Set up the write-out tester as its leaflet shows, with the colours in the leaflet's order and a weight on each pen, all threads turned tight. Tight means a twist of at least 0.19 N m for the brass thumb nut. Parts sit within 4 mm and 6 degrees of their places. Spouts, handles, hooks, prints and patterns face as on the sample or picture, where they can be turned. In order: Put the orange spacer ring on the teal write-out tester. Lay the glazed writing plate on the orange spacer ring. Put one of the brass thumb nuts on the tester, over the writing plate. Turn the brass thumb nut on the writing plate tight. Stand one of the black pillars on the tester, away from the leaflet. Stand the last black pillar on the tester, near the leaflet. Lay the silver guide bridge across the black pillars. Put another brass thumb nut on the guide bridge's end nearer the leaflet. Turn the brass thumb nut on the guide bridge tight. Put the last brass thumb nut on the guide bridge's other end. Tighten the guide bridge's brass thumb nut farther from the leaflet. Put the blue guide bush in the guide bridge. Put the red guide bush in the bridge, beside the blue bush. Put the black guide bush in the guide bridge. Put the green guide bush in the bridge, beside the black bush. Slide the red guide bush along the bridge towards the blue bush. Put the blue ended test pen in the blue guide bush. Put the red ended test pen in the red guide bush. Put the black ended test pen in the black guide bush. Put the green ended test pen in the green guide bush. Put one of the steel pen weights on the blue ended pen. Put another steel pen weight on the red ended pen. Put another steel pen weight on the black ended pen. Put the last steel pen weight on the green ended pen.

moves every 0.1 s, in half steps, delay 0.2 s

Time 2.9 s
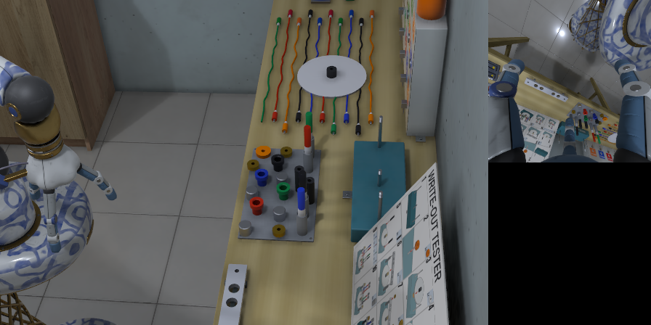C543 R408748486501600500508500600142t500418647i571541647m429541647e342674532

hold
R500494500
R500480500e500482500
R500464500e500464500
R500458500e500454500
R500462500e502456500
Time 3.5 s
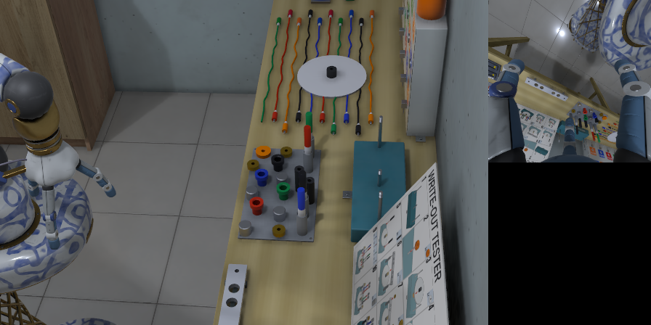C543 R408744486501600500508500600142t500418647i571541647m429541647e342671532

R500474500e502470500
hold
hold
hold
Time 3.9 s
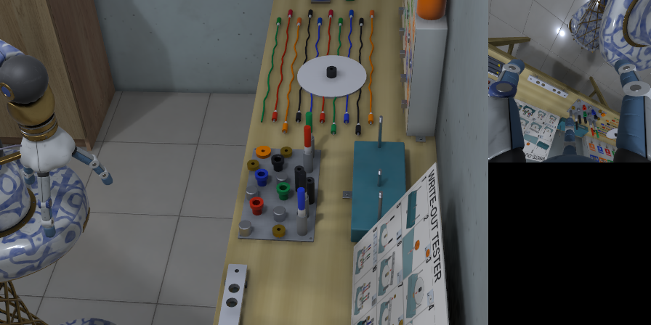C543 R408738486501600500508500600142t500418647i571541647m429541647e342664532

hold
hold
B503503500
B508510500
B515520500
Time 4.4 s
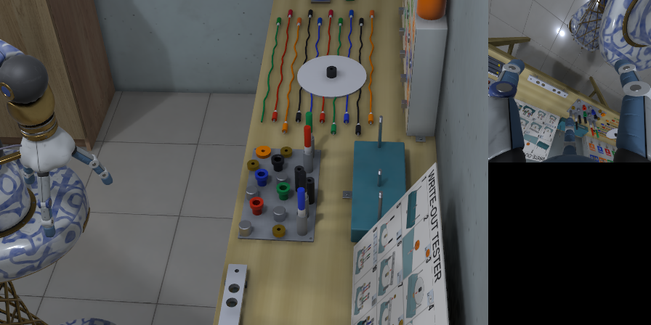C543 R408738486501600500508500600142t500418647i571541647m429541647e343665533

B521528500
B527536500
B532542500
B537547500
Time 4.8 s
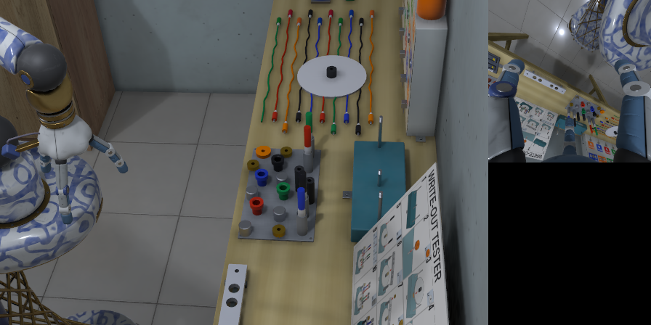C543 R418738497501600500508500600142t500418647i571541647m429541647e352665543

B539550499
B541553499
B541554500
B541553500
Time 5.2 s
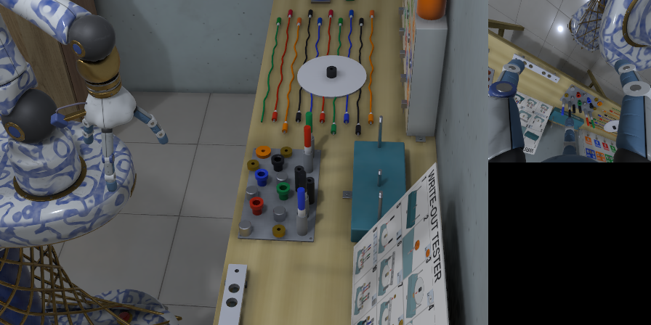C543 R436738516501600500508500600142t500418647i571541647m429541647e370665563

B539550500
B536546500
B532541500
B527535500
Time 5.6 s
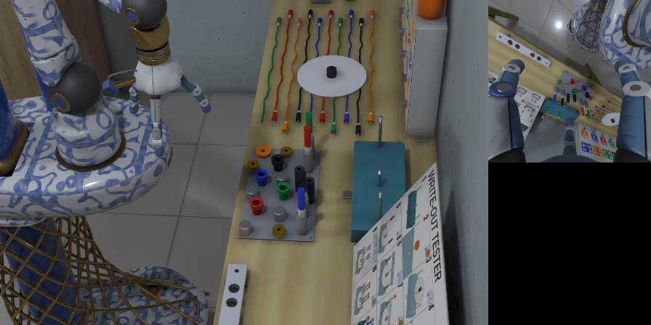C543 R455738537501600500508500600142t500418647i571541647m429541647e389665583

B521527500
B514519500
B508510500
hold
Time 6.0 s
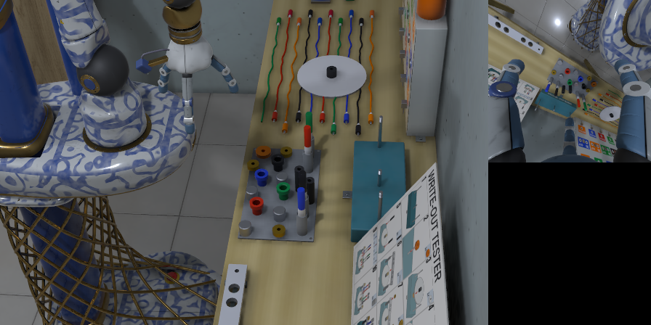C543 R466738548500600499508501600142t500418647i571541647m429541647e399665594

hold
hold
hold
hold
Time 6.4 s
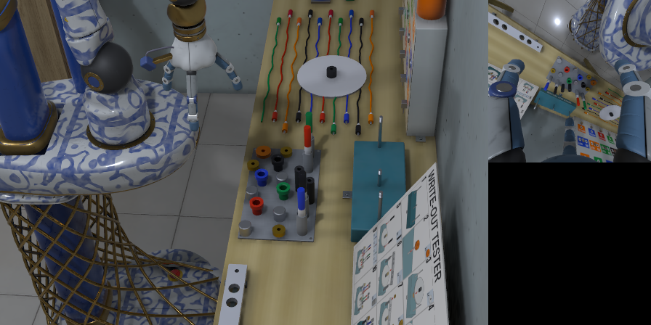C543 R466738548501600500508500600142t500418647i571541647m429541647e400665595

hold
R500490502t500503500i498499500m502499500
R503484505t500508500i493496500m507496500
R510504518500498500500t500512500i490494500m510494500
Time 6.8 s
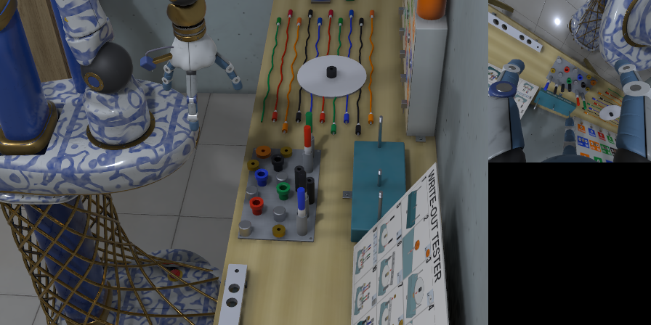C543 R466738549501600500508500600142t500419647i570541647m430541647e400665595

R517534533t500510500i491495500m509495500
R524562548500496500500t500508500i491495500m509495500
R528576557500496500500t500506500i491495500m509495500
R529582561500496500500t500505500i491495500m509495500
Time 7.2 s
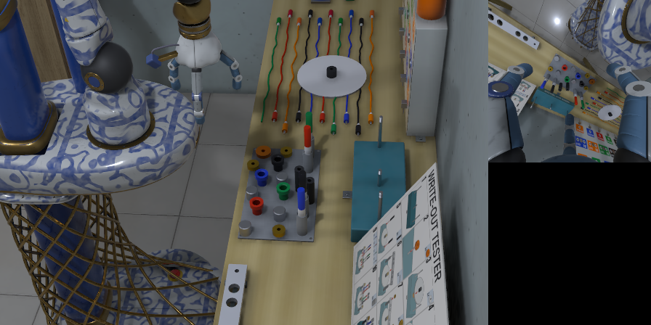C543 R470744555500600499507501600119t500432647i559534647m441534647e400665595

R529584561500496500500t500506500i491495500m509495500
R527586562502496500500t500507500i491495500m509495500
R529586561502496498500t500507500i491494500m509494500
R529586561500496498500t500508500i490494500m510494500
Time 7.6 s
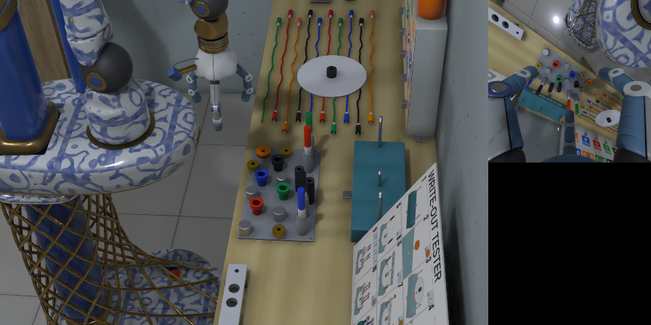C543 R476762568499600499504501600097t500440647i547528647m452528647e407664592

R529584559500494498500t500508500i490494500m510494500
R529586559t500508500i490494500m510494500
R529586559502496500500t500508500i491495500m509495500
R529586559502496500500t500510500i495497500m505497500
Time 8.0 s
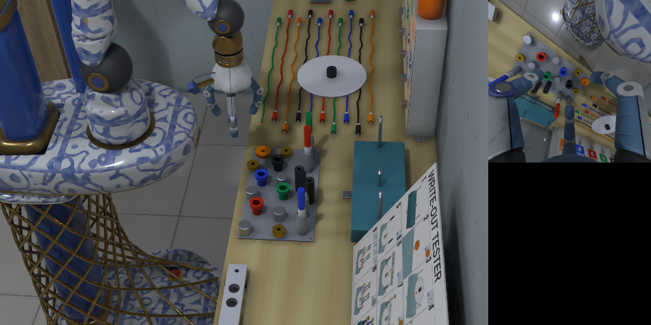C543 R482781581500600499500501600073t500450647i536521647m464521647e422664590

R531586559502496498500t500512499i496498499m504498499
R529586559502494498500t500501499m503499499
R528584557t500507498i488493496m512493496
R527576550500496498500t500502500i499500500m501500500
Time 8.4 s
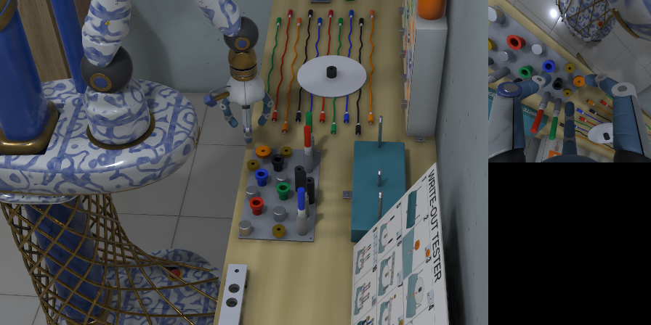C543 R488799594499600500497500600056t500461646i530517646m470517646e443669589

R521566543500496498500t500504501i502501501m498501501
R515554532t500500501i503502501m497502501
R510544518t500508498i491495497m509495497
R506532509t500502500i501501500m498501500
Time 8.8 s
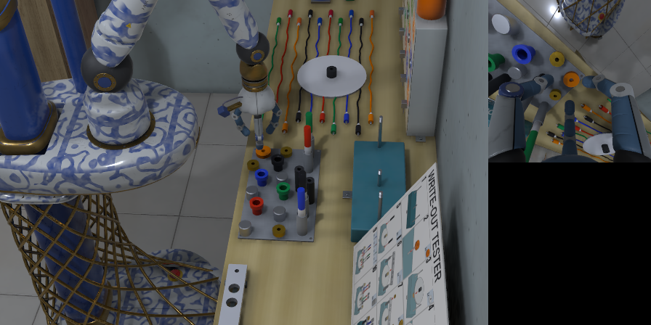C543 R492814603499600499494501600051t500464647i528516646m472516646e460678595

R503520504
R500510500
R500506498500498500500
hold
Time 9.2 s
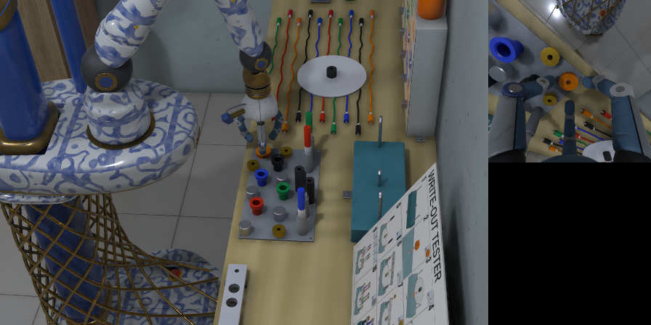C543 R493819605500600500494500600050t500466647i528516646m471517646e464681596

hold
hold
R500502500
R502504500
R504506499
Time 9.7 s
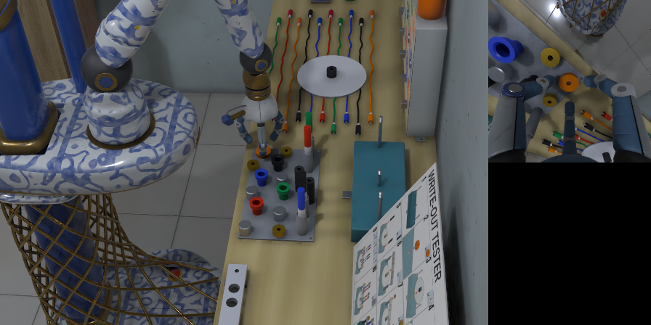C543 R493820605500600500493500600052t500466647i529517646m471517646e465682596

R502508500
R502510500
R500510500
R500510500
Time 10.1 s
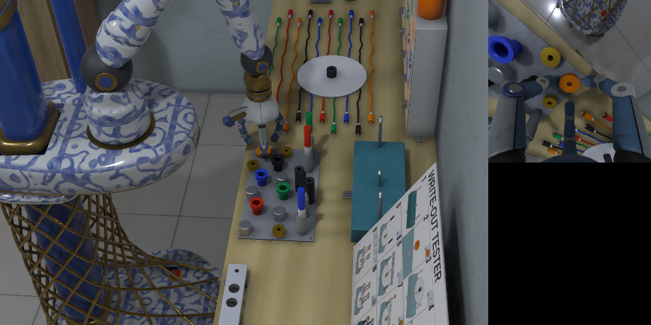C543 R494821605500600500493500600052t500466647i529517646m471517646e466683597

R500510500
R500510500
R500510500
R500510500
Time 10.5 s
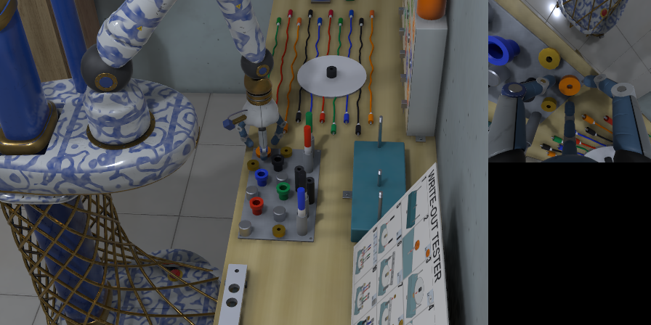C543 R494824604500600500493500600052t500466647i529517646m471517646e468685597

R500510500
R500510500
R500510498
R500500500m500500501
